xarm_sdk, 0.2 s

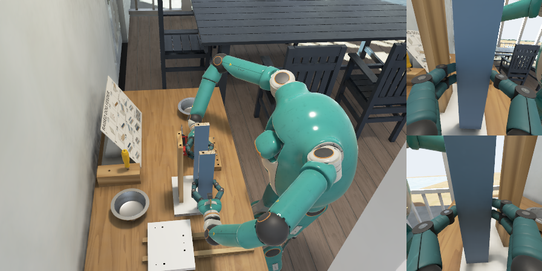R 407 -89 180, 1 100 0, 100 -1 0, 53, tips 0 -35 145, 12 35 146, -12 35 146. L 408 82 189, 0 -100 0, -100 0 1, 53, tips 0 34 145, 12 -36 146, -12 -36 146. Base. Camera 576 954 1283, -12 -72 -68, -99 13 4
right.set_servo_cartesian([407.5, -88.7, 180.3, 127.6, -89.8, 141.8])
right.set_gripper_position(358)
right.move_thumb(0.0, -35.3, 145.0)
right.move_index(11.5, 34.9, 146.4)
right.move_middle(-11.5, 34.8, 146.3)
left.set_servo_cartesian([408.0, 82.3, 188.8, 102.6, -89.6, -12.9])
left.set_gripper_position(357)
left.move_thumb(0.0, 34.2, 144.6)
left.move_index(11.5, -35.8, 146.2)
left.move_middle(-11.5, -35.9, 146.1)
base.move(0.0, 0.0, 0.0)

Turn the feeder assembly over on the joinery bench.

right.set_servo_cartesian([408.3, -89.5, 191.9, 97.3, -88.8, 172.2])
right.set_gripper_position(257)
right.move_thumb(0.0, 5.2, 128.2)
right.move_index(11.5, 0.9, 135.4)
right.move_middle(-11.5, 0.8, 135.4)
left.set_servo_cartesian([408.3, 82.1, 199.3, 256.3, -89.3, -166.6])
left.set_gripper_position(256)
left.move_thumb(0.0, -5.7, 127.7)
left.move_index(11.5, -2.0, 135.4)
left.move_middle(-11.5, -2.7, 136.2)
base.move(0.0, -0.1, 0.0)
